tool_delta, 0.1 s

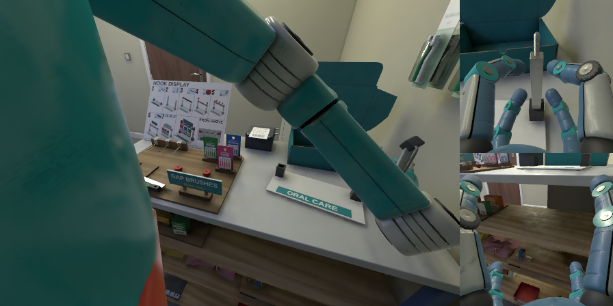R 223 411 -20, -7 -5 100, 68 73 9, 126, tips 0 -73 123, 72 0 123, 0 72 123, -72 0 123. L 352 236 335, 47 17 86, 68 -70 -23, 35, tips 0 24 123, 24 0 123, 0 -24 123, -24 0 123. Base. Head 57 30. Camera 1226, 0 50 86, 100 0 0

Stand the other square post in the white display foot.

R500500500i500500500m500500500 L502499498501499496501t500500500i500500500m500500500r499500500 B500500500 E499500
